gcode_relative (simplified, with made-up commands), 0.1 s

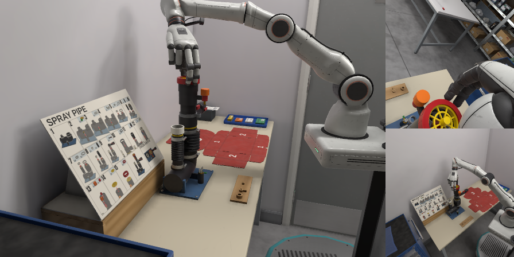R 680 70 407, 0 0 -100, -40 92 0, 89, tips 21 8 176, 34 119 178, 9 119 178, -14 57 93, -30 55 85. Base. Camera 526 1194 586, 11 -94 -32, -99 -12 1

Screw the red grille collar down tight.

G91 G1 X0.0 Y0.0 Z0.0 A0.0 B0.0 C0.0 S85.2
M100 (index) 0.0 -1.9 0.0
M100 (middle) 0.0 -1.7 0.0
